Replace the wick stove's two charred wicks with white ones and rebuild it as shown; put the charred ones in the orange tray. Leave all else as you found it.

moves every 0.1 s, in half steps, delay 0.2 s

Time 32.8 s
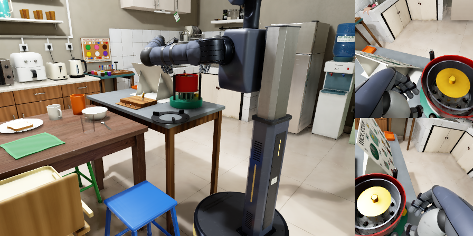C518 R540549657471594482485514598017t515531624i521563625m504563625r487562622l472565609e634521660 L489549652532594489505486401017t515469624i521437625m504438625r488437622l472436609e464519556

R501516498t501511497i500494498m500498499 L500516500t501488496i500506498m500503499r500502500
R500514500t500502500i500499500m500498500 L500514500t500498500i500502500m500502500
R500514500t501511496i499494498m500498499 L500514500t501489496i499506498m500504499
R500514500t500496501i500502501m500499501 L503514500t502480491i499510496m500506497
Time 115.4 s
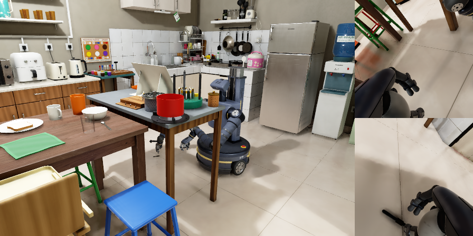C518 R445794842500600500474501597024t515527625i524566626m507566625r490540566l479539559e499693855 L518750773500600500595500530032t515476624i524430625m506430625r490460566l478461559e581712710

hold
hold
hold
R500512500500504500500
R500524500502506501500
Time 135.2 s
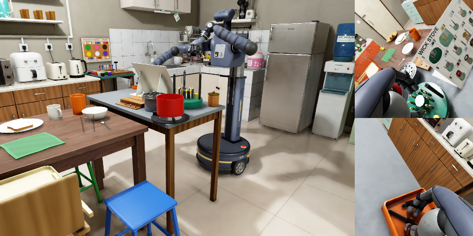C518 R414603803495600494401496515019t515529624i524564626m507563625r490540560l478541554e492524857 L530525686500600500596500529039t514480624i524426625m506426625r490460566l478461559e620511662

Ri500499500r500500502l500500502
Rr500500502
Rr500500502
R500490500r500500502l501500501
R500476500r500500502
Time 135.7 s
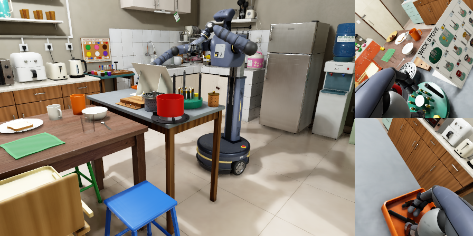C518 R414603803495600494401496515018t515530624i523563625m507563625r490540564l478540558e492524857 L530525686500600500596500529039t514480624i524426625m506426625r490460566l478461559e620511662

R500464500
R500456500l500499501
R502458501
R500464500
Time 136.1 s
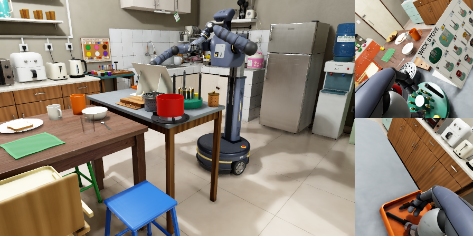C518 R414597803495600494401496515018t515530624i523563625m507563625r490540566l479540559e492521859 L530525686500600500596500529039t514480624i524426625m506426625r490460566l478461559e620511662

R500478500
R500490500
R500498500
hold
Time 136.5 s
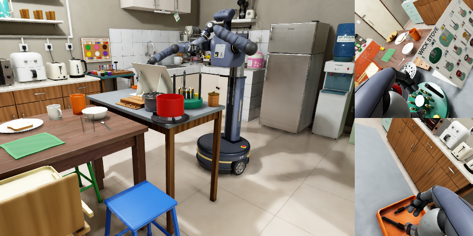C518 R414590803495600494401496516018t515530624i523563625m507563625r490540566l478539560e492519861 L530525686500600500596500529039t514480624i524426625m506426625r490460566l478461559e620511662

hold
R515484495500494500500t500492500i500509500m500509500
R531466489501488498500t500483500i500517500m500517500
R549446484503484499500t500478500i500523500m500522500
R562434478503480499500
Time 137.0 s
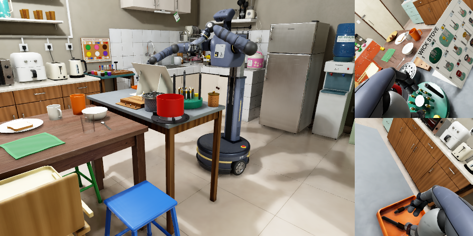C518 R416588802495600494401496512025t515527624i523567625m507567625r490540566l478539560e493517863 L530525686500600500596500529039t514480624i524426625m506426625r490460566l478461559e620511662

R570428476503476499500
R571426474501476498500
R571424474502476497500
R571424474502476497500e510468521
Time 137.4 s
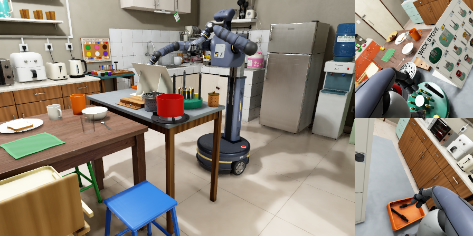C518 R430573797496600496400496496064t515508624i523587625m507586625r490540566l478539560e495511872 L530525686500600500596500529039t514480624i524426625m506426625r490460566l478461559e620511662

R571424474504476498500e510466518
R571424474503474499500
R571424474502474497500
R571424474502476497500
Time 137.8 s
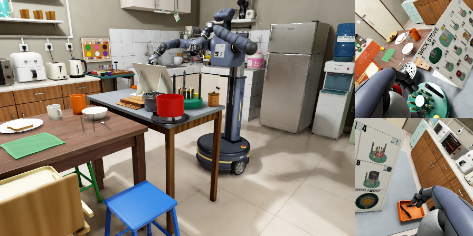C518 R446557792498600497402497478065t515507624i523587625m507586625r490540566l478539560e498505876 L530525686500600500596500529039t514480624i524426625m506426625r490460566l478461559e620511662

R571424474504476498500
R571424474504476498500
R568428475501476498500
R563434476501478498500
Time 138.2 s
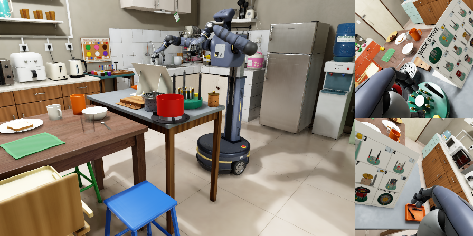C518 R464538786499600499409499458065t515507624i523587625m507586625r490540566l478539560e498499877 L530525686500600500596500529039t514480624i524426625m506426625r490460566l478461559e620511662

R548448481501484498500
R532466487501488498500
R516484494
hold
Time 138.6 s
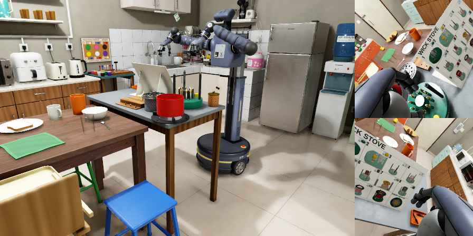C518 R475526782500600500416500447065t515507624i523587625m507586625r490540566l478539560e498495874 L530525686500600500596500529039t514480624i524426625m506426625r490460566l478461559e620511662

hold
hold
hold
B500500505
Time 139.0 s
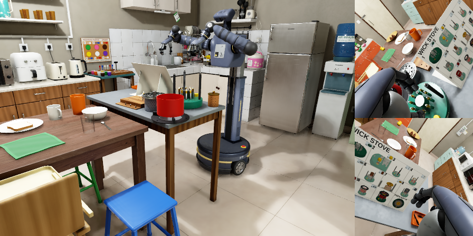C518 R475526781500600500416500446065t515507624i523587625m507586625r490540566l478539560e498495874 L530525686500600500596500529039t514480624i524426625m506426625r490460566l478461559e620511662

B500500513
B500500523
L504500498 B500500533
R502498497 L504500498500498500500 B500500542
